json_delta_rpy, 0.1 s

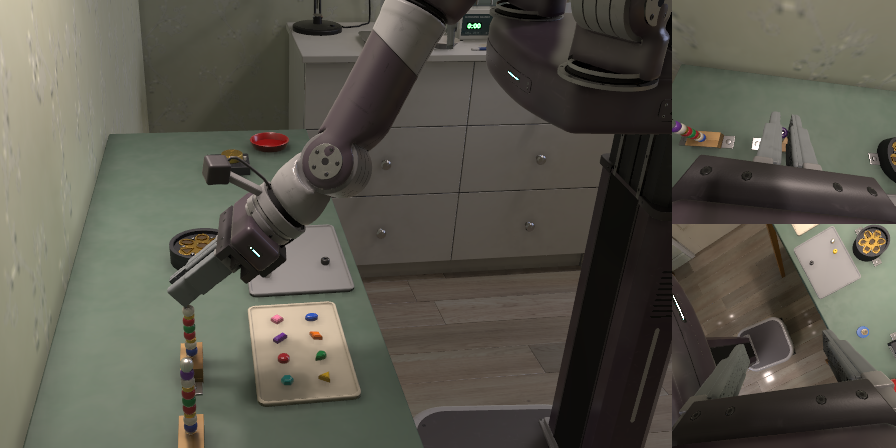R 280 -45 291, 6 43 -90, 98 -21 -4, 94. L 609 424 119, 75 2 -66, 2 -100 0, 12. Base. Camera 504 1166 582, -8 -89 -46, -100 7 3

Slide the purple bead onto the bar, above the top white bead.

{"left": {"position": {"x": -0.1, "y": -0.1, "z": -2.9}, "grip": 0.01}}
